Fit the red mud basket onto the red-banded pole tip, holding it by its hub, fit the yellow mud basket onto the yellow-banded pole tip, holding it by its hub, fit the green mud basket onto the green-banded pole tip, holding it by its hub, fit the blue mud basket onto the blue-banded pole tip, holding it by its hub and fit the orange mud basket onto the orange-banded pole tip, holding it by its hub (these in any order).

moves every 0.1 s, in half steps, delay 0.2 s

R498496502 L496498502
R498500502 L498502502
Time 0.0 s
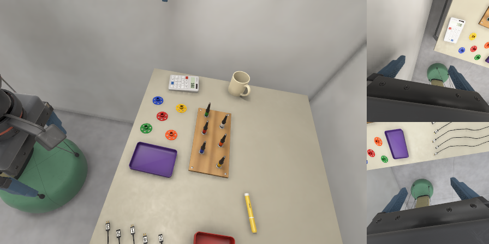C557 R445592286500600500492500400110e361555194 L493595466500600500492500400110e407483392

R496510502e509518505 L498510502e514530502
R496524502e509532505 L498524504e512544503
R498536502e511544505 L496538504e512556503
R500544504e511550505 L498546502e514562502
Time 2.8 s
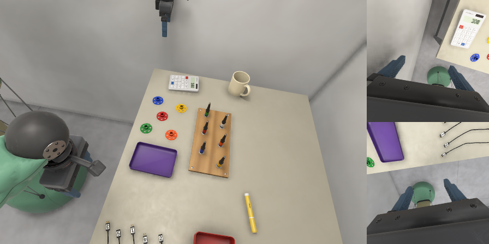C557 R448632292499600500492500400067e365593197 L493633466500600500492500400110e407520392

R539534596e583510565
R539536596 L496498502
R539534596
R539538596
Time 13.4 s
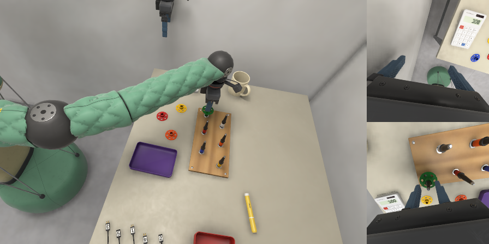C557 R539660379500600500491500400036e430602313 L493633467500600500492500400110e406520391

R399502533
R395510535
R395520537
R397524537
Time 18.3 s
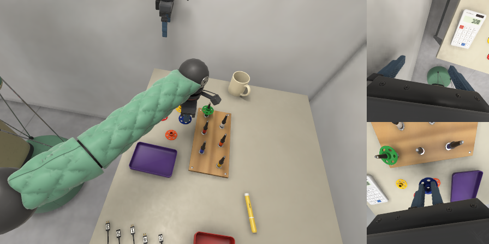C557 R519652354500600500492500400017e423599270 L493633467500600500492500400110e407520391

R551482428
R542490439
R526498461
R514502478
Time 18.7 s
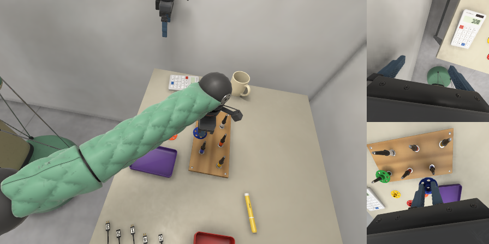C557 R531648337500600500492500400017e423596269 L493633466500600500492500400110e407520391

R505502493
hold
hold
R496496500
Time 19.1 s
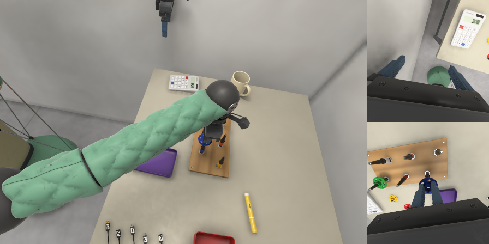C557 R534649333500600500492500400017e423596270 L493633466500600500492500400110e406520391

hold
R500496502500500502500
R504496504500500504500
hold
hold
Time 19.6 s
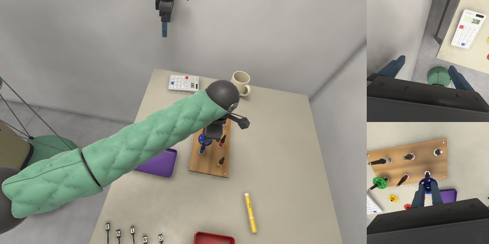C557 R535649333500600500492500400017e423596270 L493633466500600500492500400110e407520391

hold
hold
hold
hold
R498496502
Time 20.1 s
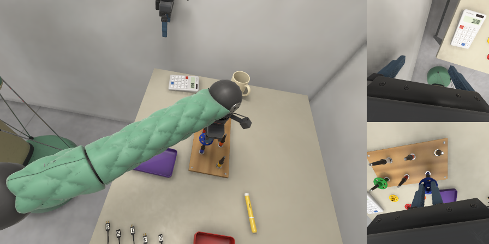C557 R535648333498600500492500400017e424596272 L493633467500600500492500400110e407520391

hold
hold
hold
R498502500
R498512500
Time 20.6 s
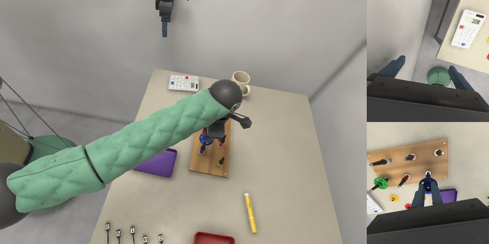C557 R535648333498600500492500400017e424596272 L493633467500600500492500400110e407520391

R498526502
R498540502
R496546502
R496544500
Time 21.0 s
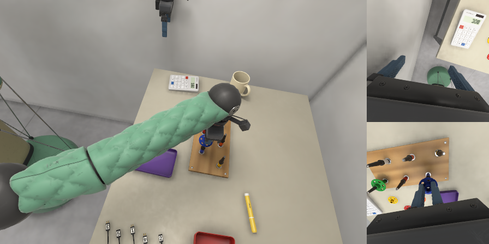C557 R536653333498600500492500400017e424598272 L493633467500600500492500400110e407520391

R498536500
R498530500
R498524502500500500500
R496528500
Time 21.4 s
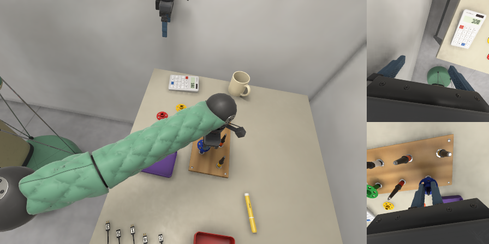C557 R536662333498600500491500400017e424603272 L493633466500600500492500400110e407520391

R496534500
R498530500
R498526500
R498532502
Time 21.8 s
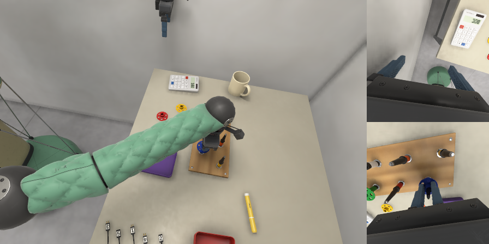C557 R535664333498600500491500400017e424605273 L493633467500600500492500400110e407520391

R498532502
hold
hold
R498526500
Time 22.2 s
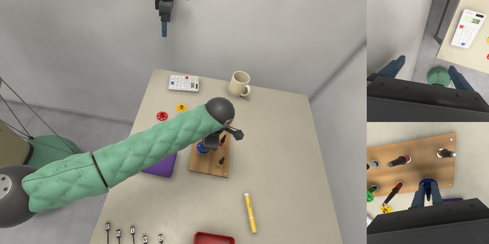C557 R535666333498600500492500400017e424605274 L493633466500600500492500400110e407520391

hold
R498496500
R498490500
R498488502
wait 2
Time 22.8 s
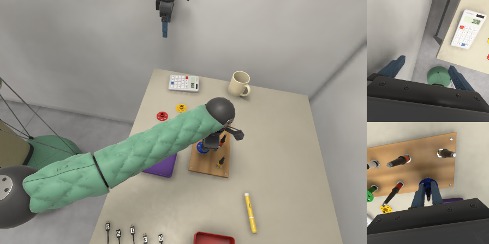C557 R535666333497600500492500400017e424605273 L493633467499600500492500400110e407521391

hold
hold
R498492502
R498496502500500498519
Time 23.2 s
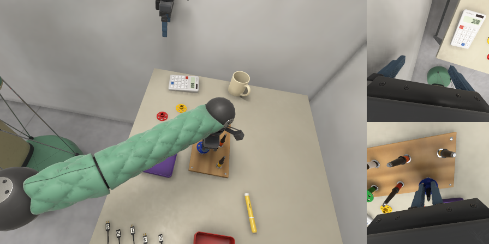C557 R535666333498600500491500400017e424605273 L493633466500600500492500400110e406520391

hold
hold
hold
R498496500
R496488500
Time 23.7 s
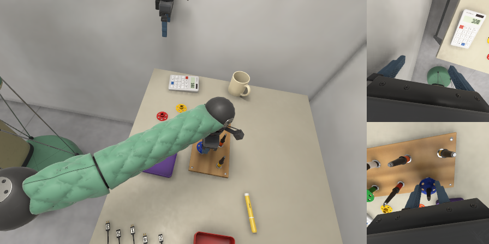C557 R536665333498600500491500400036e424605273 L493633467500600500492500400110e406520391

R496474500
R496454500
R496434500
R490422505
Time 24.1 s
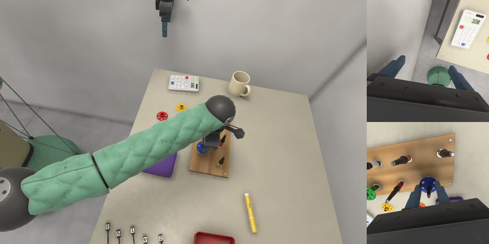C557 R535663333498600500492500400036e424604272 L493633467500600500492500400110e406520391

R477424514500500498500
R453462529499500494500
R430512542499500494500
R423546547499500494500
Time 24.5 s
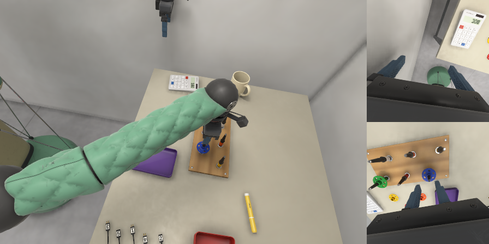C557 R532648335500600500491500400036e423597271 L493633467500600500492500400110e406520391

R425554548499500494500
R425558548501500494500
R428558544501500494500
R438556537500500496500
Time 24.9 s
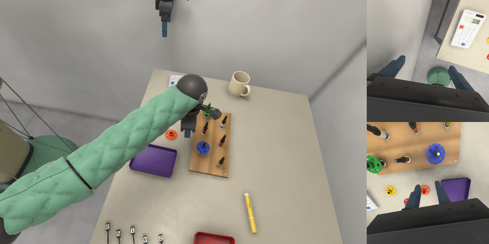C557 R517657345505600499491499400036e420600261 L493633466500600500492500400110e407520391

R453546529500500496500
R470534521500500496500
R481524512500500496500
R492508505
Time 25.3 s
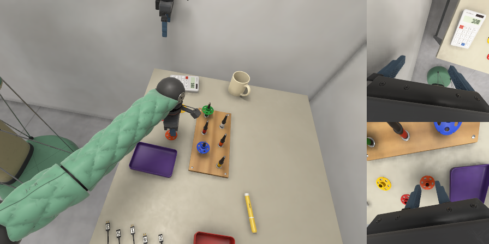C557 R505669352509600499491500400036e418606257 L493633466500600500492500400110e407520391

hold
hold
hold
R498504500
R498514500
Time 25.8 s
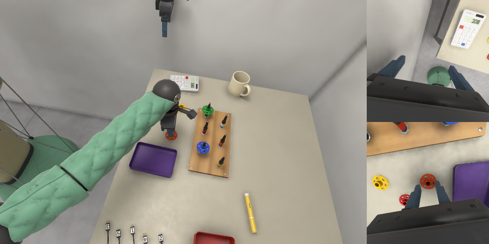C557 R504671353510599499491500400036e417608256 L493633467500600500492500400110e407520391

R498524500
R498526500
R496522502
R496512502
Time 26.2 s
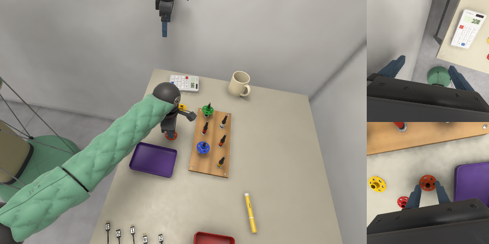C557 R504675353510599499491500400036e417609256 L493633467500600500492500400110e407520391

hold
R498498500
R498496500500500500464
hold
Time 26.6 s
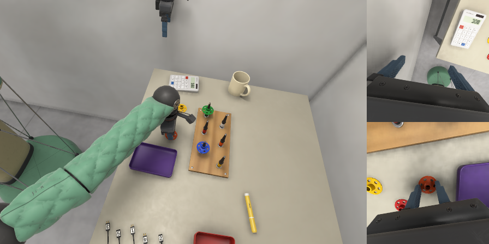C557 R504678353510599499491500400036e417611256 L493633467500600500492500400110e407520391

hold
hold
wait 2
R500486502
R502474500
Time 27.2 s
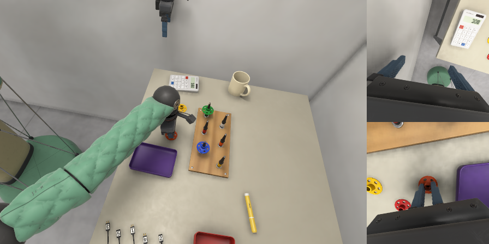C557 R504678353510599499491500400017e417611256 L493633467500600500492500400110e407520391

R512456499
R524442495
R543428491
R559424488
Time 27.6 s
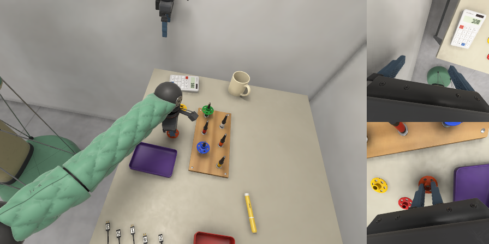C557 R506671352510599499491500400017e418609257 L493633466500600500492500400110e407520391

R573426484
R578434482500500498500
R586440481
R588450480
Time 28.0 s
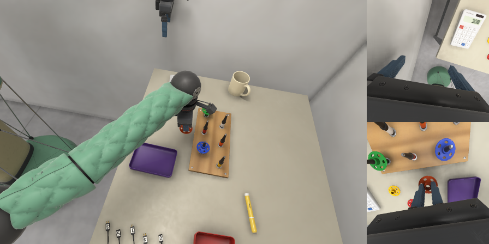C557 R520657349510600499491500400017e420602262 L493633466500600500492500400110e407520391

R594458480
R594472480
R582488481
R567500483
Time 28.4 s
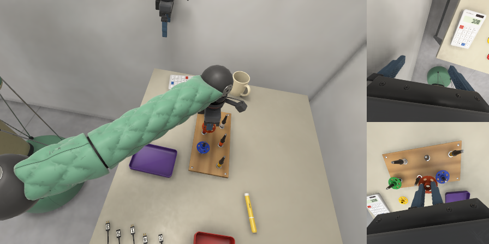C557 R540647345510600500492500400017e425596276 L493633467500600500492500400110e407520391

R543506487
R523508491
R508504495
R500500498
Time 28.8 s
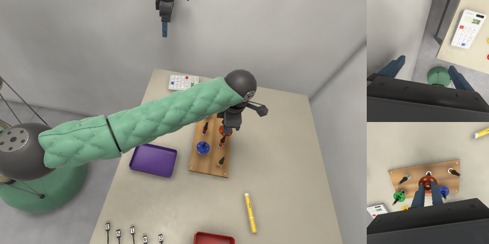C557 R553648342510600499491500400017e429595293 L493633467500600500492500400110e406520391

hold
hold
hold
R496506498
R494518499
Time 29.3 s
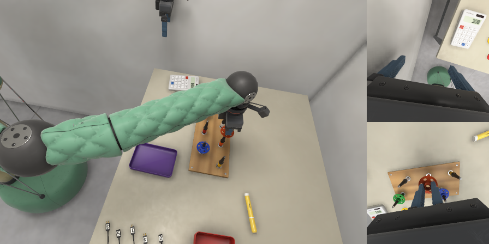C557 R554649342511599499492500400017e429596295 L493633467500600500492500400110e406520391

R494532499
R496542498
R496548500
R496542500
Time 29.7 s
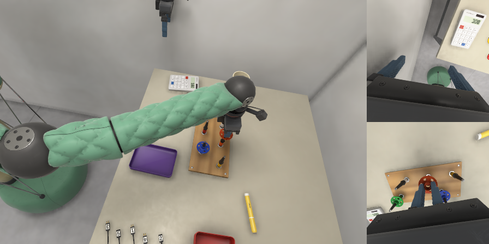C557 R554654342510599499491500400017e429598295 L493633467500600500492500400110e407520391

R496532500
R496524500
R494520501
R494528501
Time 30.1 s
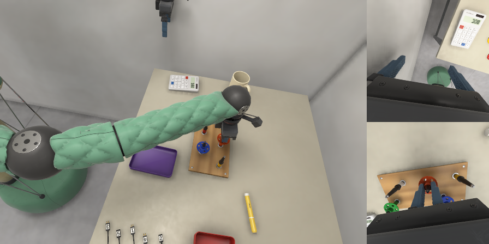C557 R554662342511599499491500400017e429602296 L493633467500600500492500400110e407520391

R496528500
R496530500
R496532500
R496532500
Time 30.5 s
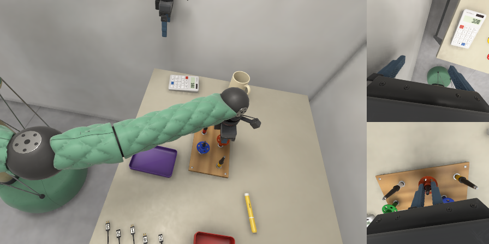C557 R554664342511599499491500400017e429604296 L493633467500600500492500400110e407520391

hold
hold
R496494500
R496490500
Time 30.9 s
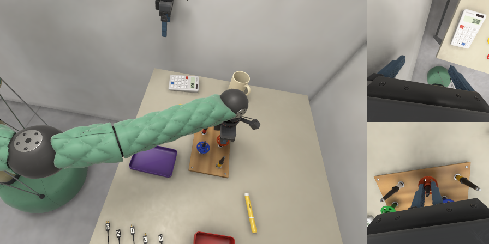C557 R554665342511599499491500400017e429605297 L493633467500600500492500400110e407521391

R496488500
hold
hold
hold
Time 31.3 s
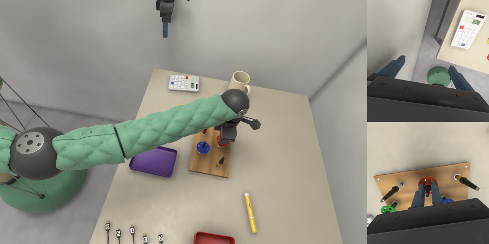C557 R554665342510600499491500400017e429604296 L493633467500600500492500400110e407520391

R496490500
R496492500500500498519
R496494500
hold
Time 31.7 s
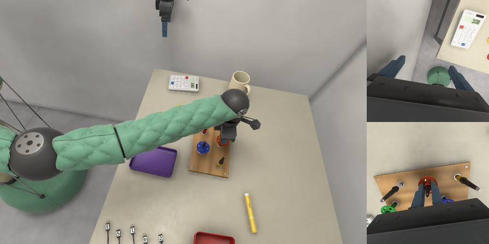C557 R554665342510599499491500400017e429604296 L493633467500600500492500400110e406520391

hold
R496494498
R496486498
R494474499
R494452499
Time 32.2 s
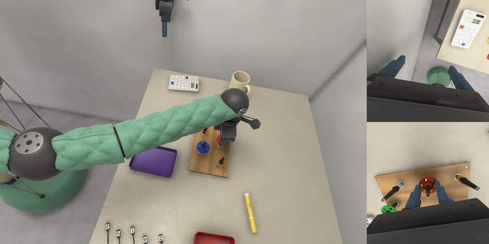C557 R554665342511599499491500400036e429604296 L493633467500600500492500400110e407520391

R490434503
R468430518500500502500
R439442533
R418462545502500502500
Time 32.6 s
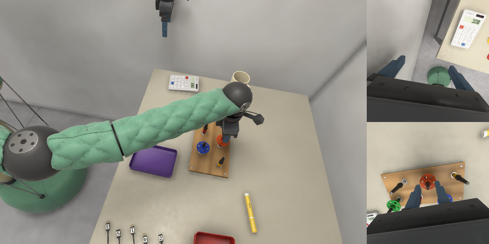C557 R554656342511599499491500400036e429599294 L493633467500600500492500400110e406520391

R407486550502500504500
R407506552501500506500
R409516554501500506500
R407526554501498506500
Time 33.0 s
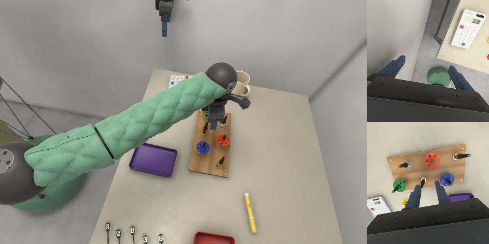C557 R538649350510600499491500400036e426596281 L493633467500600500492500400110e407520391

R409532552501498506500
R407538550501500506500
R411540550503500506500
R415544549503500506500
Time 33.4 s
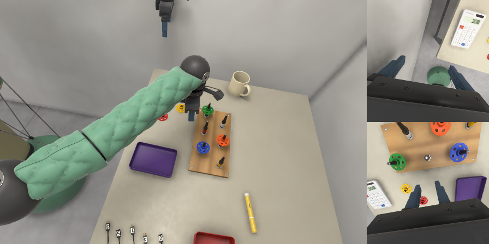C557 R520654361506600499492499400036e424599273 L493633467500600500492500400110e407520391

R417550547501500506500
R428546540
R443540530500500504500
R462530520501500506500
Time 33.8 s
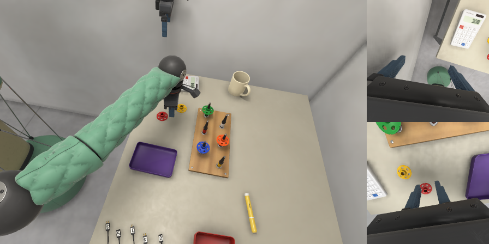C557 R502663371503600500492500400036e423605271 L493633467500600500492500400110e407520391

R477520513
R488508505
hold
hold
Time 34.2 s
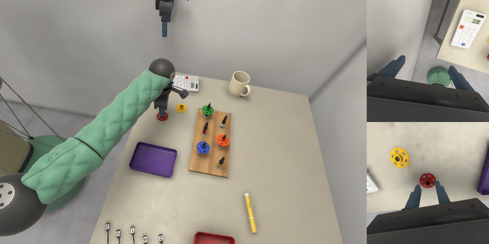C557 R494671376500600500492500400036e423609271 L493633467500600500492500400110e407520391

hold
R500506500
R500514500
R498522498
R498526498
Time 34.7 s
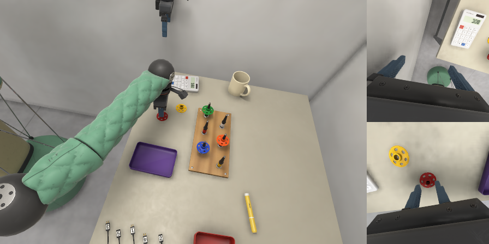C557 R493672376500600500492500400036e423609271 L493633467500600500492500400110e407520391

R498522500
R498510500
R498502500
hold
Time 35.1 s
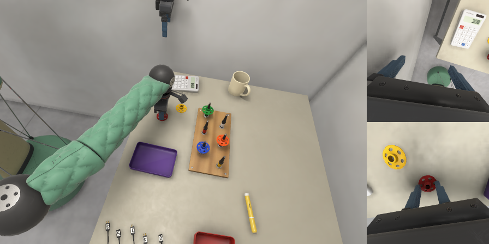C557 R493677376500600500492500400036e423612271 L493633467500600500492500400110e407520391

R498498500500500500464
hold
hold
hold
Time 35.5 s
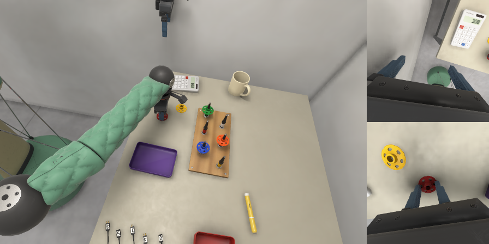C557 R493678376500600500492500400028e423613271 L493633467500600500492500400110e407520391

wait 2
R498488498
R502476498
R513460493
R525448487
